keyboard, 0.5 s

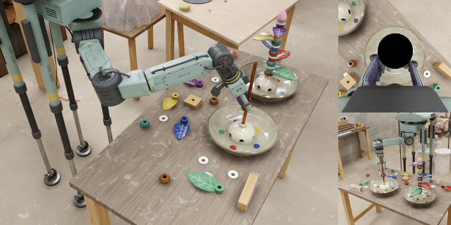R 281 822 968, 48 87 11, 21 0 -98, 40. Base. Camera 998, 0 67 74, 100 0 0

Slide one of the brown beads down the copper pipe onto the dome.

> f62 x6
